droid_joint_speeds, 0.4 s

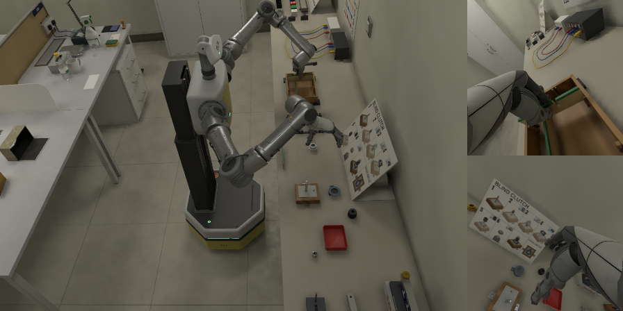R joints 58 89 -25 104 -95 85 -149, 560 -380 341, 0 0 -100, 100 0 0, 104, tips 9 -10 133, 25 112 135, 6 113 135, -11 113 131. L joints 100 75 -120 104 -105 88 -37, 517 464 80, 0 8 -100, 9 -99 -8, 1, tips 17 -40 134, 26 -56 136, 7 -58 135, -11 -47 60. Torso joints 653. Base. Camera 384 -1489 1445, -13 68 -72, 99 7 -11

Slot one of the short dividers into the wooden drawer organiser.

[0.00, 0.00, 0.00, 0.00, 0.00, 0.00, 0.00, 0.00, 0.000, 0.000, 0.000, 0.000, 0.000, 0.000, 0.000, 0.000, 0.000, 0.000, 0.000, 0.000, -0.04, -0.02, 0.00, -0.01, -0.03, -0.04, 0.04, 1.00, 0.000, 0.000, 0.000, 0.000, 0.000, 0.000, 0.000, 0.000, 0.000, 0.000, 0.000, 0.000, 0.000, 0.000, 0.000, 0.000]
